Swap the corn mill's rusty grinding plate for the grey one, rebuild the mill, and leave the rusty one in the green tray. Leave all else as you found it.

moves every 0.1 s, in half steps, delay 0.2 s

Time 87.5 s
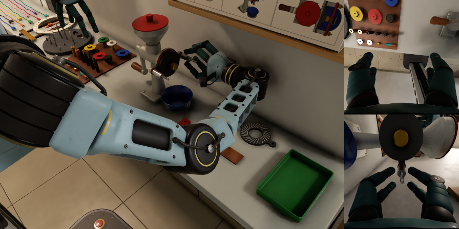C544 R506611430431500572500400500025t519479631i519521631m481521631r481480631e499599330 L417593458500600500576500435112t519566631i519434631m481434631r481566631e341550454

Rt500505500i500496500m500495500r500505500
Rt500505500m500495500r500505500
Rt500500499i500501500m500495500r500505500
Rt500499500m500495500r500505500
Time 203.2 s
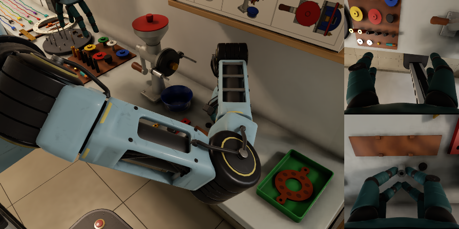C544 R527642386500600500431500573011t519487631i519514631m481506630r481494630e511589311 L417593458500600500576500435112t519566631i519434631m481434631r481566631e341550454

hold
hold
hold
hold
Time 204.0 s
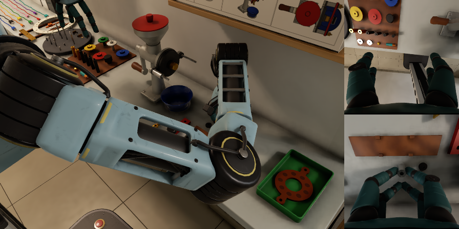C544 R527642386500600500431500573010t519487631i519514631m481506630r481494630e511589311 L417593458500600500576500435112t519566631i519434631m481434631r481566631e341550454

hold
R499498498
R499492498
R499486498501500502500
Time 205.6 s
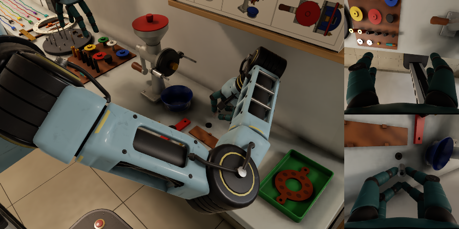C544 R526635395465586537441449562010t519487631i519514631m481506630r481494630e510591307 L417593458500600500576500435112t519566631i519434631m481434631r481566631e341550454

R494460526532500531500
R494458526534500530500
R494458526534500530500
R493458527534500530500
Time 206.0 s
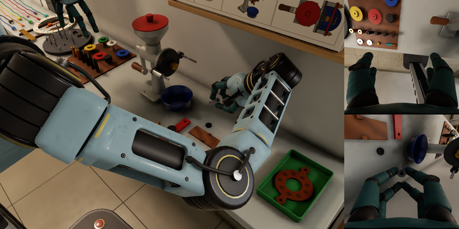C544 R524628401449568553453427550010t519487631i519514631m481506630r481494630e508593309 L417593458500600500576500435112t519566631i519434631m481434631r481566631e341550454

R493460527533502533500
R494462529533502533500
R493466527534500530500
R491468529534500530500e482516547
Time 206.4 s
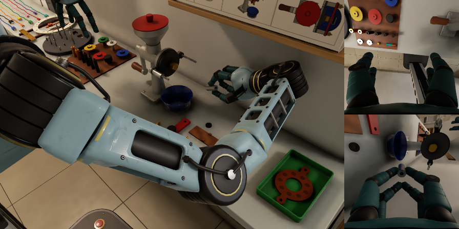C544 R523620406439546564469411533010t519487631i519514631m481506630r481494630e506595313 L417593458500600500576500435112t519566631i519434631m481434631r481566631e341550454

R489470533534500530500
R485476533532500531500
R480482534526500526500
R478490531520502518500
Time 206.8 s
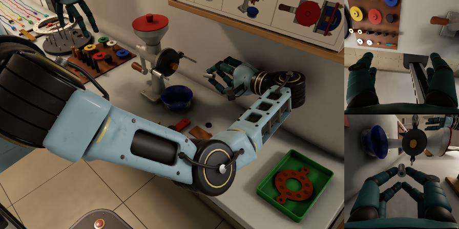C544 R522614412432519571487402514010t519487631i519514631m481506630r481494630e503598320 L417593458500600500576500435112t519566631i519434631m481434631r481566631e341550454

R482494520511502509500
hold
R497498500501500502500
hold
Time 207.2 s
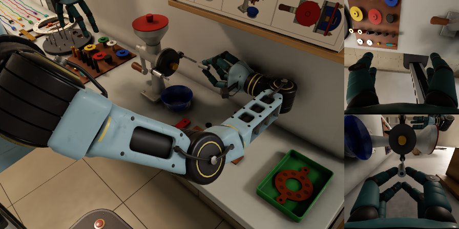C544 R519612417431502573499400501010t519487631i519514631m481506630r481494630e500599326 L417593458500600500576500435112t519566631i519434631m481434631r481566631e341550454

hold
hold
hold
hold
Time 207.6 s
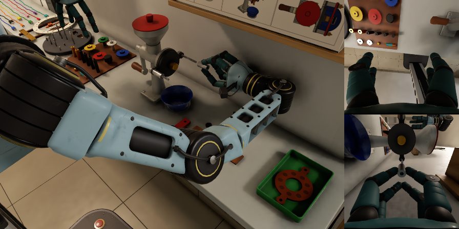C544 R519612418431500573500400500010t519487631i519514631m481506630r481494630e500599327 L417593458500600500576500435112t519566631i519434631m481434631r481566631e341550454

hold
hold
hold
hold
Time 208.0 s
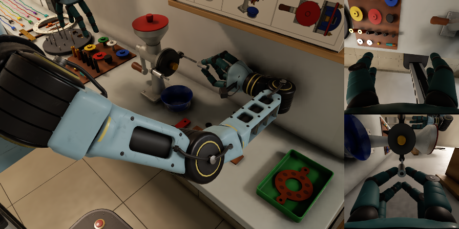C544 R519612418431500573500400500010t519487631i519514631m481506630r481494630e500599327 L417593458500600500576500435112t519566631i519434631m481434631r481566631e341550454

hold
hold
hold
hold
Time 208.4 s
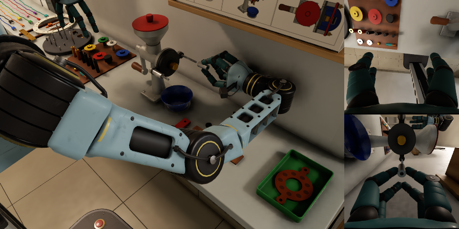C544 R519612418431500573500400500010t519487631i519514631m481506630r481494630e500599327 L417593458500600500576500435112t519566631i519434631m481434631r481566631e341550454

hold
hold
hold
hold
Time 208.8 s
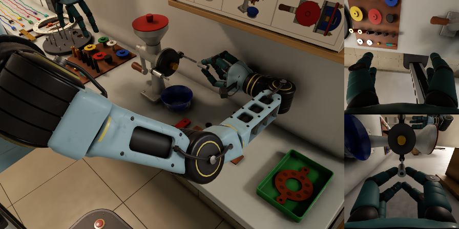C544 R519612418431500573500400500010t519487631i519514631m481506630r481494630e500599327 L417593458500600500576500435112t519566631i519434631m481434631r481566631e341550454

hold
hold
R496496501
R492496503501500502500
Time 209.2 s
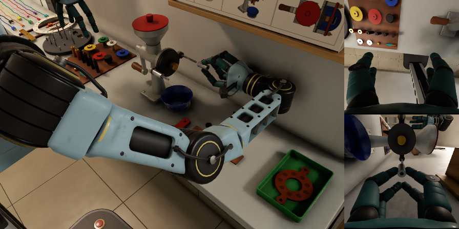C544 R519612418431500573500400500010t519487631i519514631m481506630r481494630e500599327 L417593458500600500576500435112t519566631i519434631m481434631r481566631e341550454

R491496504
R491498504
R492498506
R492498506
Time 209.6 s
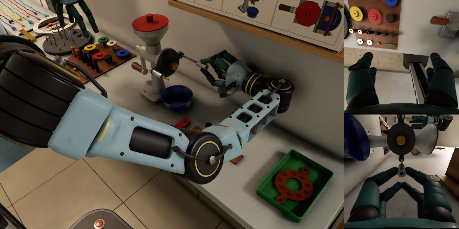C544 R518611418431500573501400500010t519487631i519514631m481506630r481494630e500600327 L417593458500600500576500435112t519566631i519434631m481434631r481566631e341550454

R492498506
R491498504
R492498503
hold
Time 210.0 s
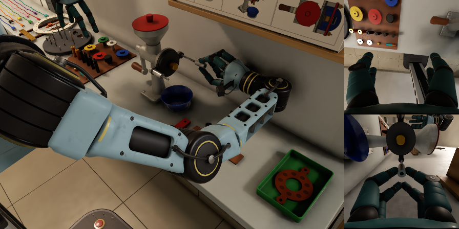C544 R517611420431499573501400500010t519487631i519514631m481506630r481494630e500600327 L417593458500600500576500435112t519566631i519434631m481434631r481566631e341550454

hold
hold
hold
hold
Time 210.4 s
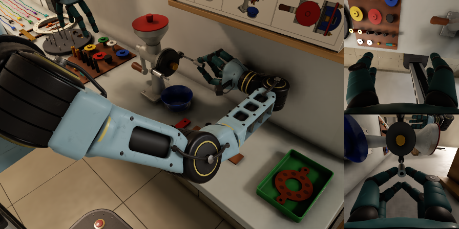C544 R516611420431499573501400500010t519487631i519514631m481506630r481494630e499600327 L417593458500600500576500435112t519566631i519434631m481434631r481566631e341550454

hold
R490498507
R482498516
R472498525
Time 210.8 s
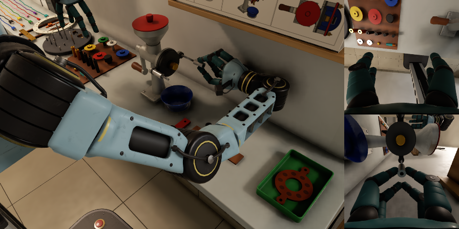C544 R516611420431499573501400500010t519487631i519514631m481506630r481494630e499600327 L417593458500600500576500435112t519566631i519434631m481434631r481566631e341550454

R466500532
R466498535
R466498532
R472498525
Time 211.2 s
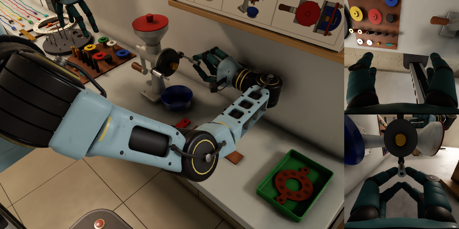C544 R512611425431499573501400500010t519487631i519514631m481506630r481494630e498601329 L417593458500600500576500435112t519566631i519434631m481434631r481566631e341550454

R478498518t500506498i500491497m500493497r500507497
R487498509t500502499i500497499m500498499r500502499
Rt500499500i500501500m500501500r500499500
Rt500497500i500503500m500503500r500497500
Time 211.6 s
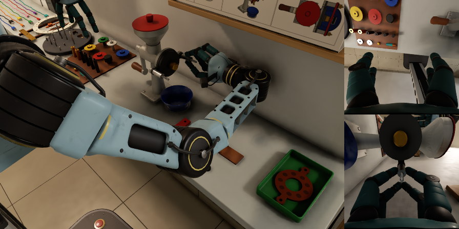C544 R507611430431499573501400500010t519487631i519514631m481506630r481494630e496602331 L417593458500600500576500435112t519566631i519434631m481434631r481566631e341550454

Rt500495500i500505500m500505500r500495500
Rt500490500i500509499m500512500r500487500
Rt500492500i500505500m500512501
Rt500497500r500490501
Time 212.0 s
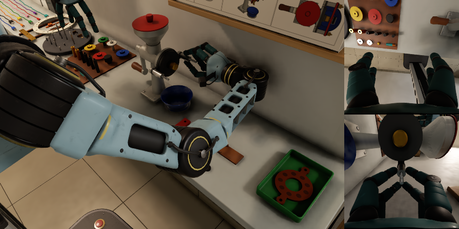C544 R506611430431499573501400500016t519484631i519516631m481509630r481492630e496602331 L417593458500600500576500435112t519566631i519434631m481434631r481566631e341550454

Rt500501500
hold
Rr500499500
Rm500501500
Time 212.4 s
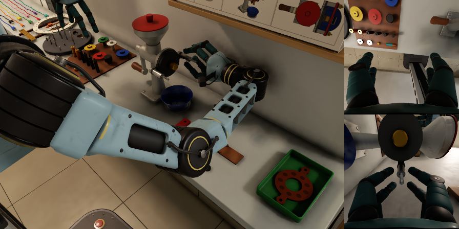C544 R506611430431499573501400500028t519477631i519522631m481520631r481480631e496602331 L417593458500600500576500435112t519566631i519434631m481434631r481566631e341550454

hold
hold
hold
hold
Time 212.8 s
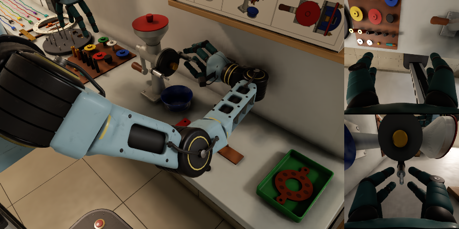C544 R506611430431499573501400500027t519478631i519522631m481521631r481479631e496602331 L417593458500600500576500435112t519566631i519434631m481434631r481566631e341550454

hold
hold
hold
hold
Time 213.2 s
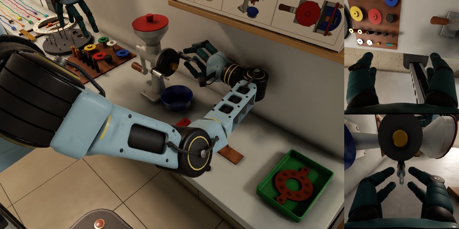C544 R506611430431499573501400500027t519478631i519522631m481521631r481479631e496602331 L417593458500600500576500435112t519566631i519434631m481434631r481566631e341550454

hold
hold
R511500487
R520500476
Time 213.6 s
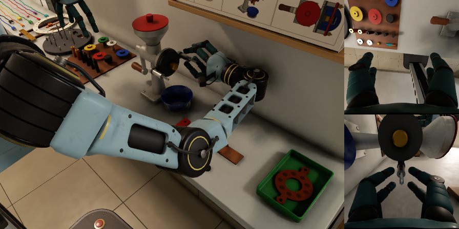C544 R506611430431499573501400500027t519478631i519522631m481521631r481479631e496602331 L417593458500600500576500435112t519566631i519434631m481434631r481566631e341550454

R535498460
R541498451499500498500t500498500i500502500m500503500r500497500
R540502442493500490500
R528506440483500483500m500502500e516496457
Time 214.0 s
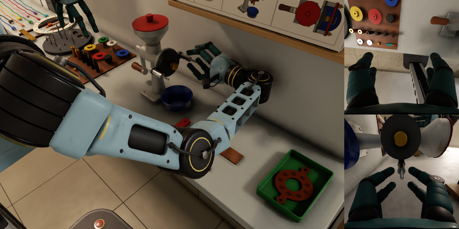C544 R509611427431499573501400500027t519478631i519522631m481521631r481479631e497601330 L417593458500600500576500435112t519566631i519434631m481434631r481566631e341550454

R507514438470500472500r500499500e513500436
R484522440461498464500
R468530442456498460500
R461534442455498458500
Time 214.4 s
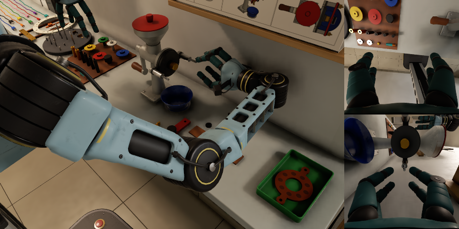C544 R515613417432512572492401509031t519476631i519523631m481524631r481476631e500601321 L417593458500600500576500435112t519566631i519434631m481434631r481566631e341549454

R461538442454500457500
R459538443454500457500
R457538444454500457500
R457536447452498458500
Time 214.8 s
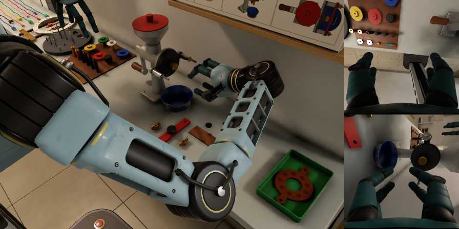C544 R509620407440548564467412535031t519476631i519523631m481524631r481476631e502599306 L417593458500600500576500435112t519566631i519434631m481434631r481566631e341550454

R454534449452498458500
R452532453451498456500e514484502
R448530456451498456500
R448528459454498457500
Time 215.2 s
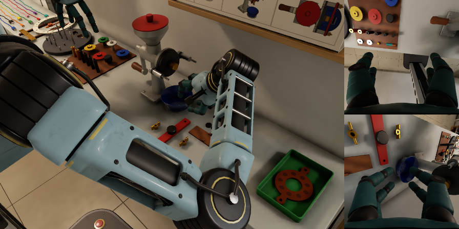C544 R502627397457578546447437557031t519476631i519524631m481524631r481476631e506593299 L417593458500600500576500435112t519566631i519434631m481434631r481566631e341550454

R446526463454500457500
R448526469455500458500
R456526477461500464500
R467526485470498472500
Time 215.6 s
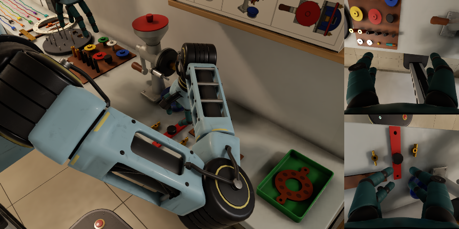C544 R494633389481596521434472570031t519476631i519524631m481524631r481476631e507593302 L417593458500600500576500435112t519566631i519434631m481434631r481566631e341550454

R481518491481498484500
hold
R498502497498500497500
hold
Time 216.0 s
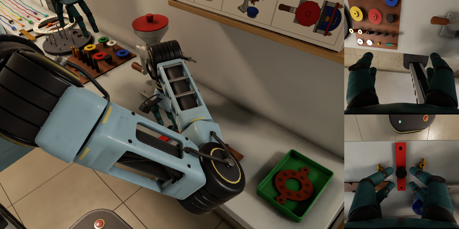C544 R488638386499600501431498572031t519476631i519524631m481524631r481476631e506595311 L417593458500600500576500435112t519566631i519434631m481434631r481566631e341550454

hold
hold
hold
hold
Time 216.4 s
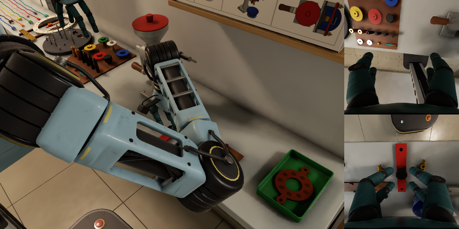C544 R488638385501600500431500573031t519476631i519524631m481524631r481476631e506596312 L417593458500600500576500435112t519566631i519434631m481434631r481566631e341550454

R499498498
hold
hold
hold
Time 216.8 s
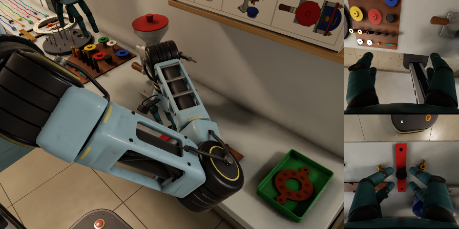C544 R488638385501600500431500572031t519476631i519524631m481524631r481476631e506596312 L417593458500600500576500435112t519566631i519434631m481434631r481566631e341550454

hold
hold
hold
hold
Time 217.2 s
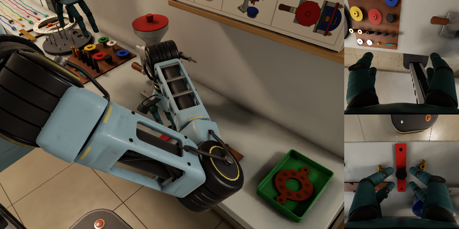C544 R488638386501600500431500572031t519476631i519524631m481524631r481476631e506596312 L417593458500600500576500435112t519566631i519434631m481434631r481566631e341550454

hold
hold
hold
hold
